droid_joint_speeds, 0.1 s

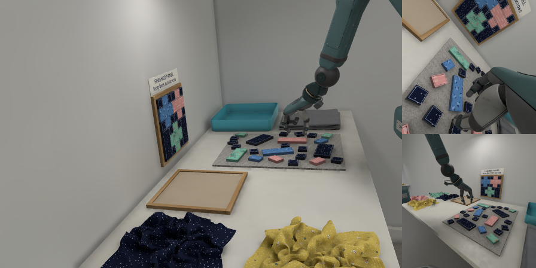R joints 51 24 136 -19 -20, 343 -343 115, -12 -18 -98, 82 -57 0, 28, tips 16 17 124, 15 76 125, 6 44 74. Torso joints 664. Base. Camera 685 837 518, 0 -95 -30, -99 3 -10

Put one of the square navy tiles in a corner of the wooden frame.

[0.00, 0.03, 0.20, -0.25, -0.20, 0.71, 0.000, 0.000, 0.000, 0.000, 0.000, 0.000, 0.000, 0.000, 0.000, 0.000, 0.000, 0.000, 0.00]
